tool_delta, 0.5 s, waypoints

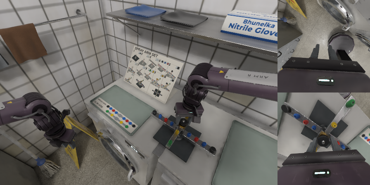R 219 532 353, 0 100 0, -100 0 0, 45. L -332 598 266, 1 100 -1, 99 -1 -16, 30. Base. Camera 676, 0 69 73, 100 0 0

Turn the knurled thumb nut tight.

R500499500500500375500 L500500500 B500500500
